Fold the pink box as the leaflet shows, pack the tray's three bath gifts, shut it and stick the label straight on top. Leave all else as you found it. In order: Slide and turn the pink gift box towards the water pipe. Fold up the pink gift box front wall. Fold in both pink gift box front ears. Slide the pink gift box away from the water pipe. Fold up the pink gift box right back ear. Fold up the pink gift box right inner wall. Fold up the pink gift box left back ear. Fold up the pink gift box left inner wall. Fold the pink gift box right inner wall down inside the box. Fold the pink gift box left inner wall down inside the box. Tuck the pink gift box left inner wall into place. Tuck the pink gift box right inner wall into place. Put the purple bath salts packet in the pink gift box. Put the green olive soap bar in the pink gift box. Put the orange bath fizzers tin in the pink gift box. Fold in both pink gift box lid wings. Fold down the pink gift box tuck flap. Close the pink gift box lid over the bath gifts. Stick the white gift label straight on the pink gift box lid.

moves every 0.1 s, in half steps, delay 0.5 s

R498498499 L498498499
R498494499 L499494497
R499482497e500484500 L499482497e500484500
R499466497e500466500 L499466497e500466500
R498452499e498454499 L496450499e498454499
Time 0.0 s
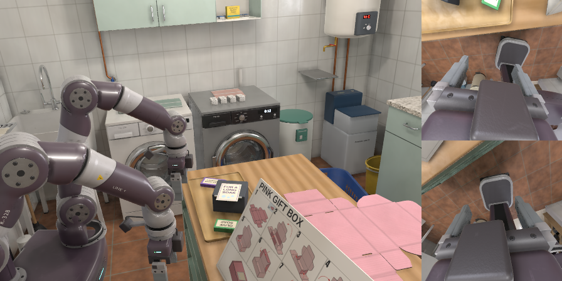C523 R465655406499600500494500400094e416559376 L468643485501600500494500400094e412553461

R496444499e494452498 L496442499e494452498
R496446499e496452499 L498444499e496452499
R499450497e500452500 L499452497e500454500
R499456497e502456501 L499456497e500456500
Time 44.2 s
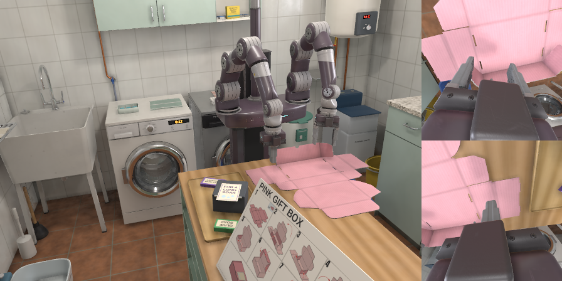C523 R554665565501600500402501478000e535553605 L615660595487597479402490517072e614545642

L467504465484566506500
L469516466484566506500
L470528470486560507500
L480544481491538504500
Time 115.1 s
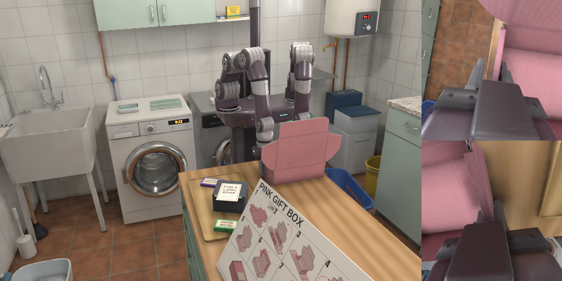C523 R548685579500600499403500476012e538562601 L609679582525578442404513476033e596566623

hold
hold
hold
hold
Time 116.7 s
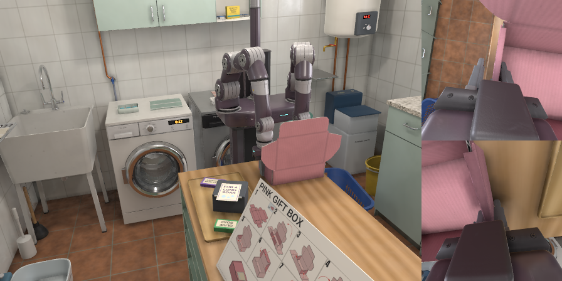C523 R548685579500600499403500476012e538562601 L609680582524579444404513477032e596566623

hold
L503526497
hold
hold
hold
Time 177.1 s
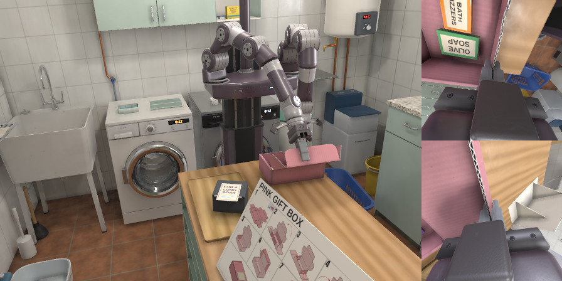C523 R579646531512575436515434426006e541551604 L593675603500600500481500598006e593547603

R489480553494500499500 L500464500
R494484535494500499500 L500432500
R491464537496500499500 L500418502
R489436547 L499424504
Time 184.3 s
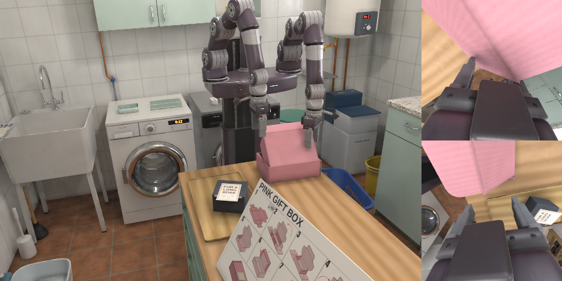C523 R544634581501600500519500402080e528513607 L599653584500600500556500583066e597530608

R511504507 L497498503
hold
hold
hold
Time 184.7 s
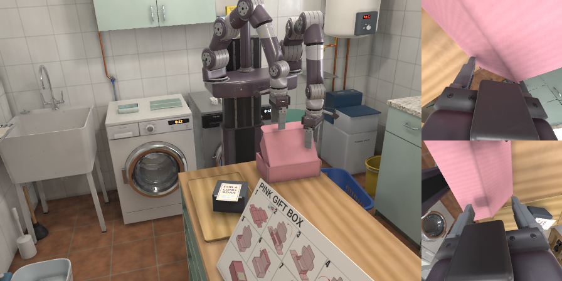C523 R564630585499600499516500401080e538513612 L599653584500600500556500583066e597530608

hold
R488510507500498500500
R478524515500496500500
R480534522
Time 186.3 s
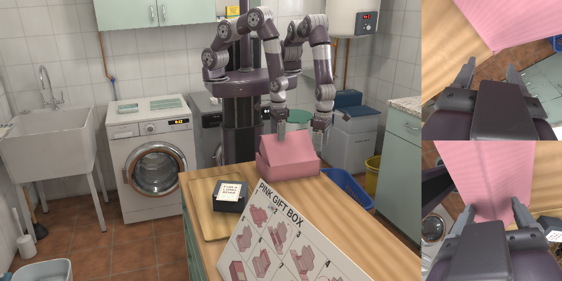C523 R564647595500600500519500402080e546523611 L606651569499600500556500583064e601534606

L445534514504442528500
L444544517505446524500
R498502501 L445554522504456519500
R498516500 L451548525502474511500
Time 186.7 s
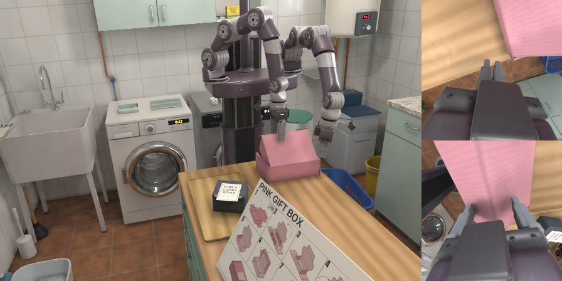C523 R564647595500600500519500402080e546523611 L601656559486599501528503596000e602544602

R499530496 L459534527501490504500
R501536488 L473516520
R503534480
R504530476
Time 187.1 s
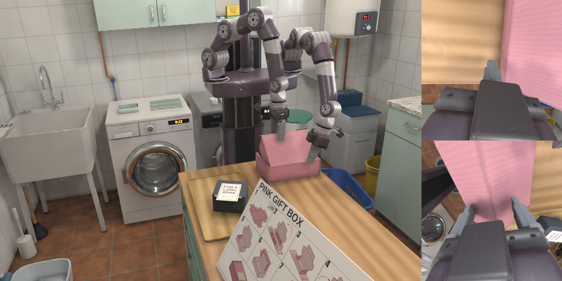C523 R564647595500600500519500402080e546523611 L590665561469595496489501599000e603550601

R504526476
R501524486 L499500504
R498522500498500500503
R498520508
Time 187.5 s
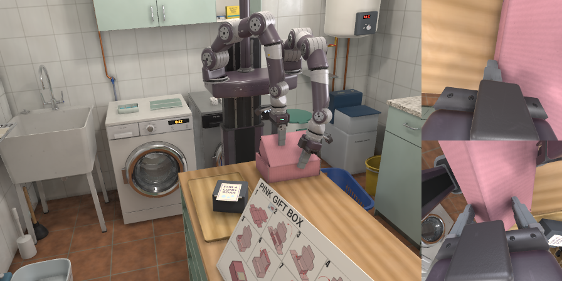C523 R564653594500600500519500402081e548528609 L583671565467594494481500598000e600555600

R498520508500500498504
R498522510
R498520510500500500505
R498518510
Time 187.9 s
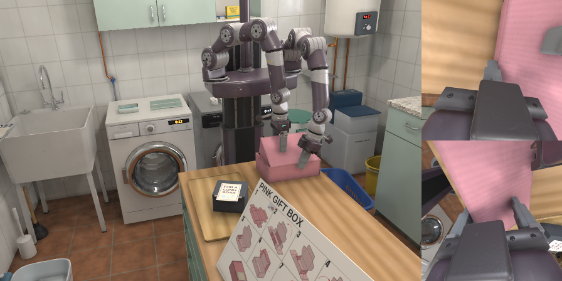C523 R565658590500600500519500402083e549534605 L583671565467594494481500598000e600555600

R498514510
R498510510
hold
hold
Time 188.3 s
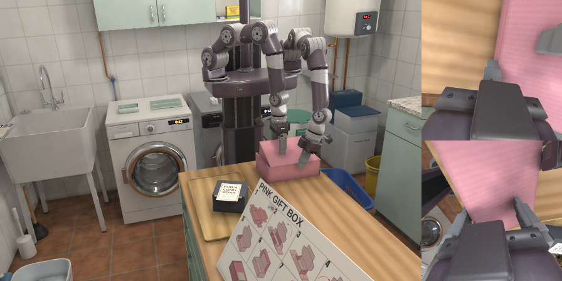C523 R564662592500600499519499402094e550536605 L583671565467594494481500598000e600555600

hold
hold
hold
L498498501
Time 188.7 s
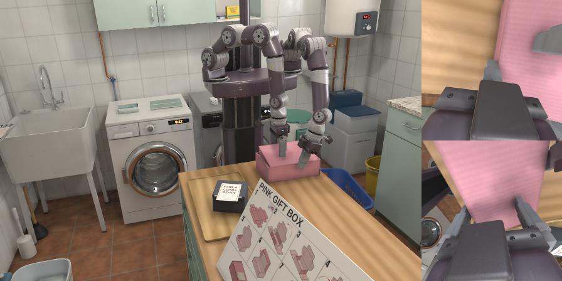C523 R564664592500600499519499402094e551539605 L583671565466594494481500598000e600555600

hold
L498498501
hold
hold
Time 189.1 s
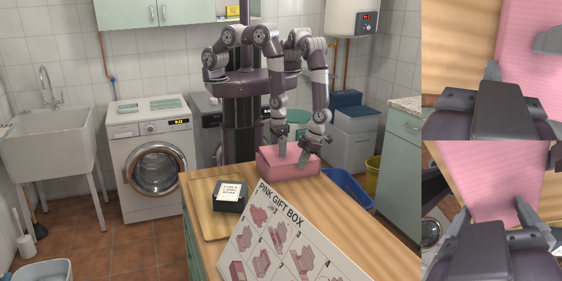C523 R564664593500600499519499402094e551539605 L583671566467594494481500598000e600555600

hold
L526468504500496498500
L553438513500494492500
L559418539501496486500
L544416566504500482500
L514436596506500483500
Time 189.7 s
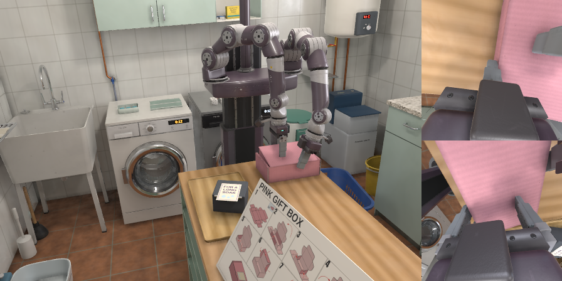C523 R564664593500600499519499402094e551539605 L583671566467594494481500598000e599555600

L485464616506500483500
L471484623504502484500
L471496612503502488500
L479518577504500493500
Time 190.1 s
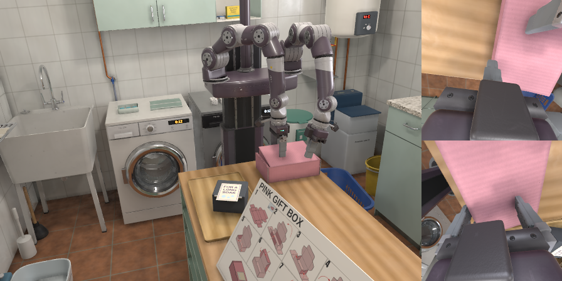C523 R564664593500600499519499402094e551539605 L591661569472596493478501598000e603543604

R499496504 L490540543
R498478510502498500500 L496542518
R494454515500496500485 L498530510
R472438512 L496524507
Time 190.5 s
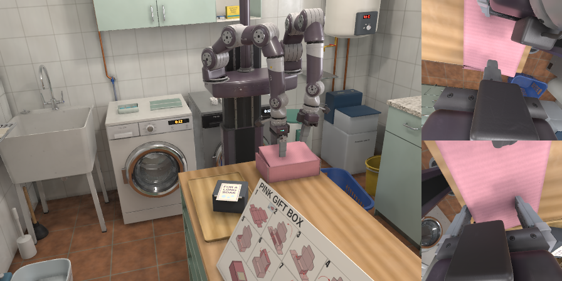C523 R564664593500600499519499402094e551539605 L590652593484599495479501598000e599528613

R444434503500498500460 L496526507
R414450492502498500473 L496526507
R397472482502500500491 L497526505
R394484479 L498520501
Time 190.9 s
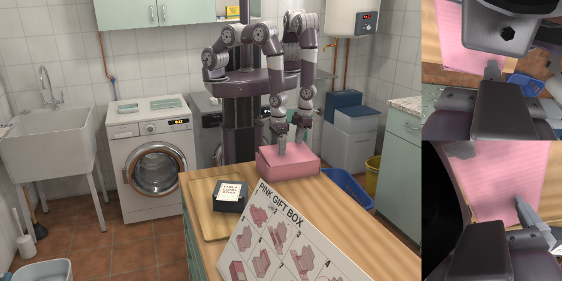C523 R564661594500600500520500402094e551537606 L589659600486599497479500598000e596533617

R400486480 L500514500
R415488484 L500508502
R435490488 L500506502
R462494495 L500504502
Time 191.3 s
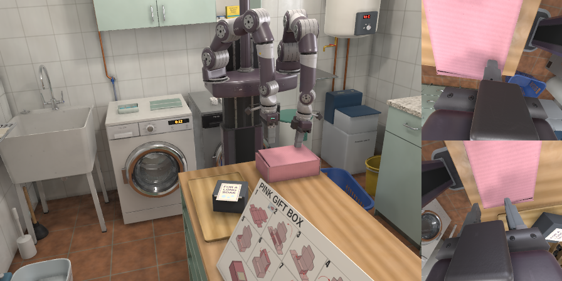C523 R551650594500600500521500402044e542525607 L588664601486599497479500598000e595539618

hold
R498500500
L500504502
hold
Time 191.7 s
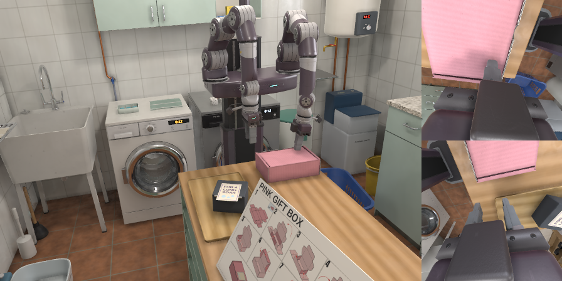C523 R533647590500600500521500402045e528521601 L588667601486599497478500598000e595542618

hold
L500468502
L505434503500500498523
R500498502498500500500 L529418507501500494500
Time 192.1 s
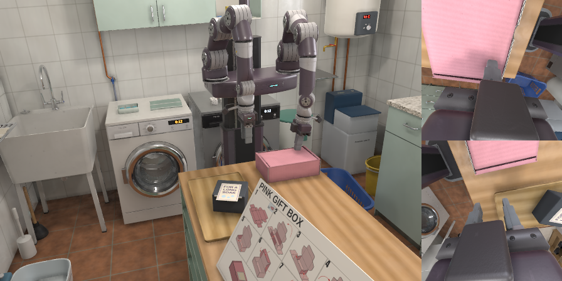C523 R530647589500600500521500402045e524520600 L588667601486599497478500598000e595542618

L558424514502500490530
L580442517503500488500
L590462520503500486500
L578476517503500486500
L561484513503500488500
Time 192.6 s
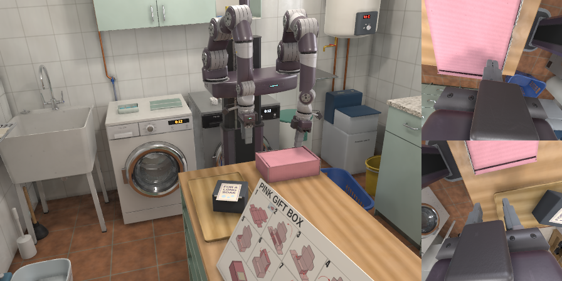C523 R530647589500600500521500402045e524521600 L589661601487599497479500598015e595536618

L536492511
L515496508
R497498503 L502498507501500496500
hold
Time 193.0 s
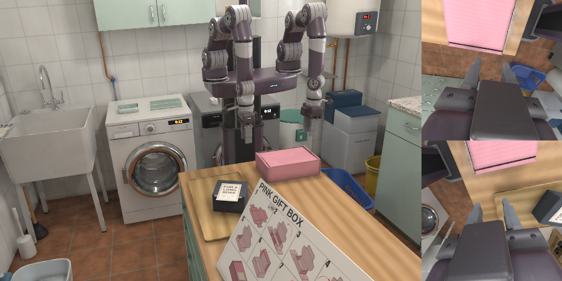C523 R529647589500600500521500402045e524520600 L604648604494600498478500598045e604522618

hold
hold
B499498502
B497492505
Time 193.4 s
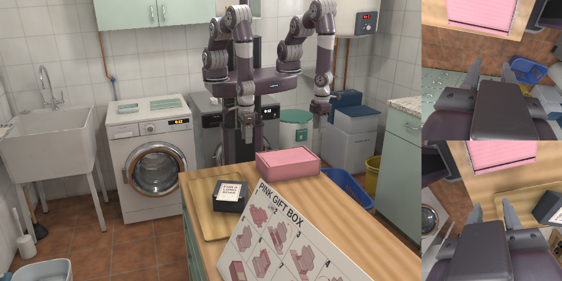C523 R530647589500600500521500402045e524520600 L613646605499600500478500598045e610519616

B493484509
B490477514
B487469519
B485462523
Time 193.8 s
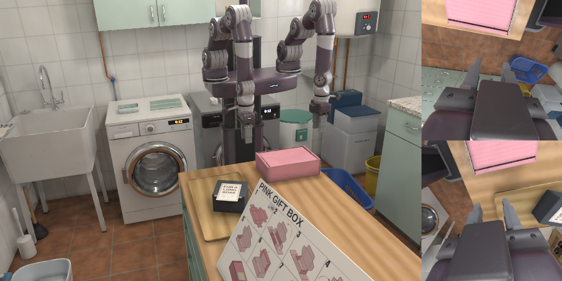C523 R530647589500600500521500402045e524520600 L613646605500600500478500598045e610519615

B482456527
B480451531
B479445534
B477440536
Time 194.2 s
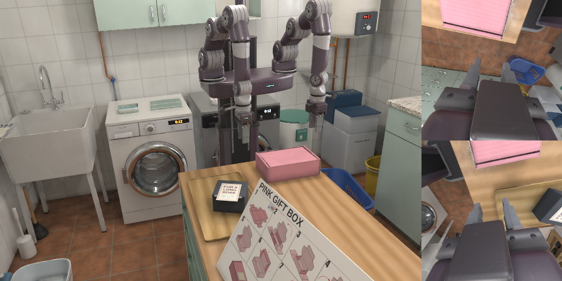C523 R525647590500600500524500403045e520520600 L608646609500600500475500597045e605519618

B476437538
B475435540
B474432542
B473431542
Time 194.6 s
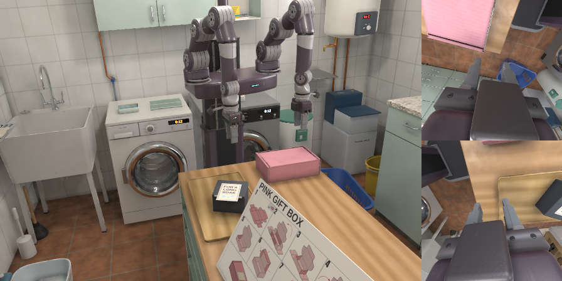C523 R512647592500600500532500405045e507520602 L593646618500600500467500595045e591519625

B473431542
B474432542
B474433541
B475436539
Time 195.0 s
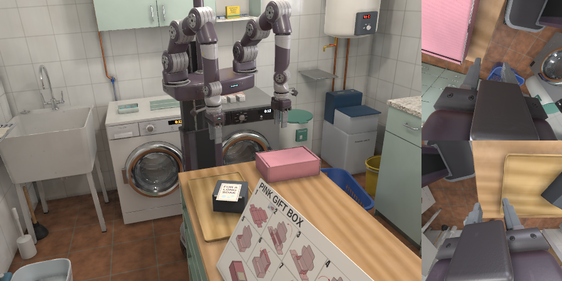C523 R493647592500600500543500410045e488520601 L571646627500600500457500590045e569519634

B476439537
B478443535
B480448532
B482454528
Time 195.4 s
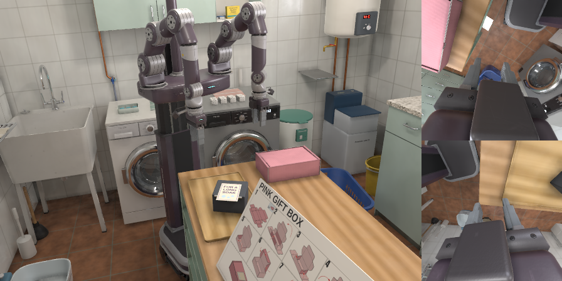C523 R474647590500600500553500415045e468520599 L546646634500600500446501584045e543519641

B484460525
B486467521
B489474516
B492481511
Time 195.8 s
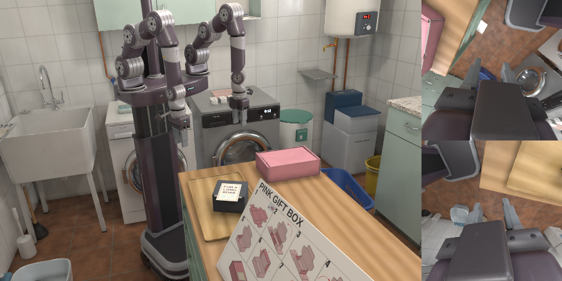C523 R457647586500600500562500422045e449520594 L524646638500600500437501578045e520519645

B496489507
B499495503
B501495503
B502489506
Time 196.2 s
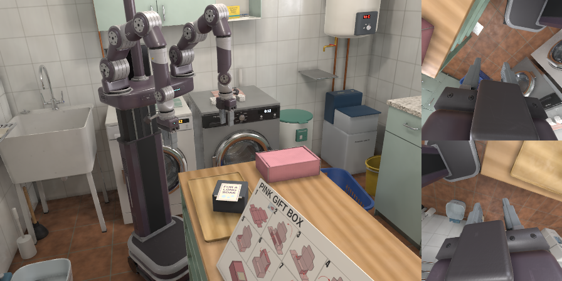C523 R446647583501600500567500426045e438520590 L509646639501600500432501574045e504519646

B504481510
B506472514
B508465518
B509458521
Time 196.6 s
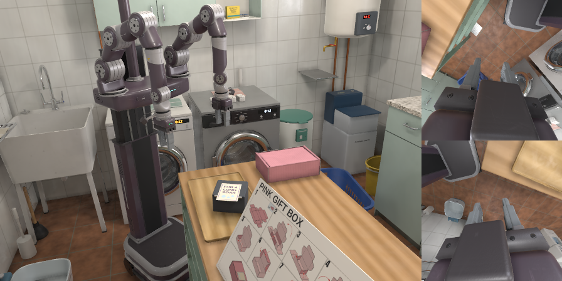C523 R443647582501600500569500427045e434520588 L506646639501600500431501572045e499519646

B511453524
B512447527
B514442530
B515438533
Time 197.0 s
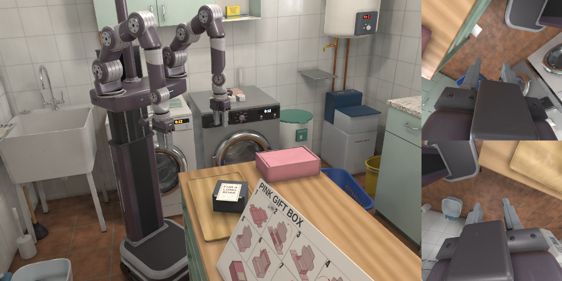C523 R443647577500600499571500429045e432520583 L503646636500600499429501570045e495519642

B516434534
B516431535
B516429536
B517428538
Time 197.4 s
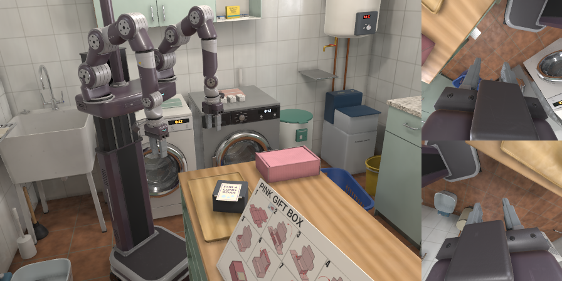C523 R437647560500600500576500435045e427520568 L493646624500600500424500565045e487519631

B518428538
B518428537
B517430536
B516431536
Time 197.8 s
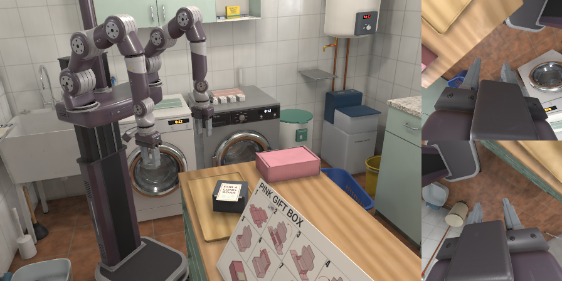C523 R433647542500600500581500442045e422520546 L483646610500600500418500558045e475519615

B515434535
B515438532
B514443530
B512447527
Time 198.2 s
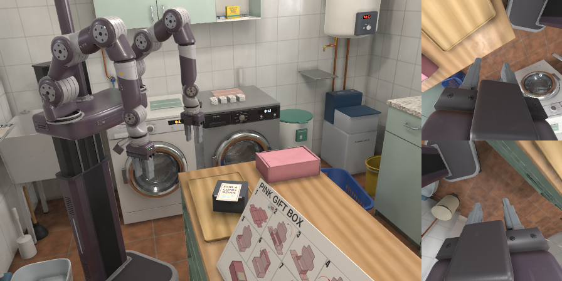C523 R431647515500600500588500452045e419520522 L472646589500600500412500547045e465519596

B510452524
B509459521
B508466518
B506473514
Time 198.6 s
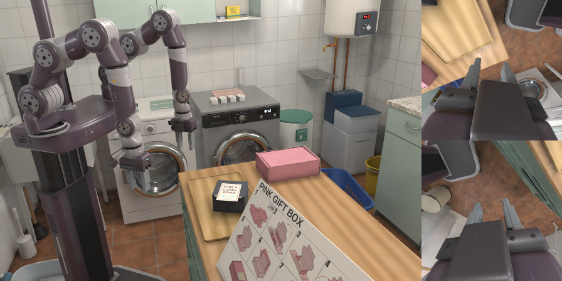C523 R431647494501600500592500461045e419520499 L465646572501600500408501538045e456519577

B504480510
B503488506
hold
hold
